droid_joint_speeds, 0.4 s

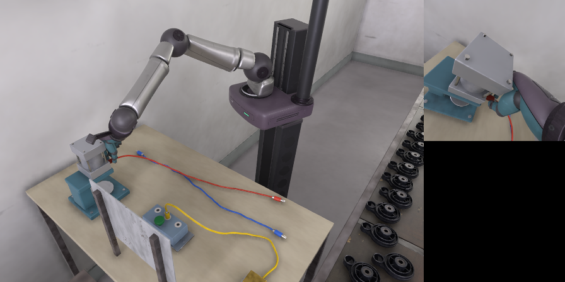R joints 12 68 52 66 93 -83 -59, 691 37 153, 4 1 -100, 31 -95 0, 8, tips 13 34 124, 26 57 126, 5 57 125, -10 43 56, -22 42 51. Torso joints 765. Base. Camera 736 954 861, -35 -72 -60, -90 45 -1

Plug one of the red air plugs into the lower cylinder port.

[-0.01, 0.01, 0.00, -0.01, 0.00, 0.00, -0.01, 0.75, -0.008, -0.095, 0.030, 0.009, 0.066, 0.013, 0.002, 0.066, 0.018, 0.001, -0.004, 0.017, 0.001, -0.005, 0.014, 0.000, -0.001, 0.000, -0.002]
